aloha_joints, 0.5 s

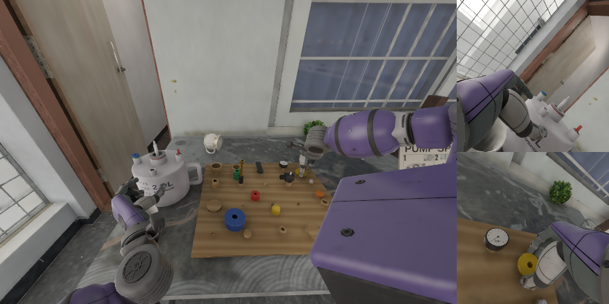R joints 86 111 -80 99 56 -51 88, 306 -679 32, 0 -1 -100, 24 -97 0, 43, tips 15 14 124, 24 71 126, 6 73 125, -10 40 66. L joints 87 11 -83 106 -35 -75 158, 560 -159 148, 61 -78 -13, -79 -59 -19, 41, tips 15 -8 125, 15 -86 126, 6 -44 75, -10 -40 66. Torso joints 287. Base. Head -48 31. Camera 182 -67 442, 58 -64 -51, -74 -67 0
[1.517, 0.187, -1.447, 1.853, -0.604, -1.302, 2.751, 0.43, 0.015, -0.008, 0.125, 0.015, -0.086, 0.126, 0.006, -0.044, 0.075, -0.010, -0.040, 0.066, 1.494, 1.943, -1.404, 1.735, 0.981, -0.887, 1.539, 0.45, 0.015, 0.014, 0.124, 0.024, 0.071, 0.126, 0.006, 0.073, 0.125, -0.010, 0.040, 0.066, 0.287, 0.000, 0.000, 0.000, -0.838, 0.535]

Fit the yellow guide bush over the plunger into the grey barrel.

[1.517, 0.186, -1.447, 1.852, -0.604, -1.302, 2.751, 0.43, 0.015, -0.008, 0.125, 0.016, -0.085, 0.125, 0.006, -0.044, 0.075, -0.010, -0.040, 0.066, 1.499, 1.961, -1.269, 1.779, 1.057, -0.997, 1.437, 0.26, 0.016, 0.032, 0.122, 0.023, 0.062, 0.124, 0.006, 0.064, 0.123, -0.010, 0.040, 0.061, 0.287, 0.000, 0.000, 0.000, -0.836, 0.535]
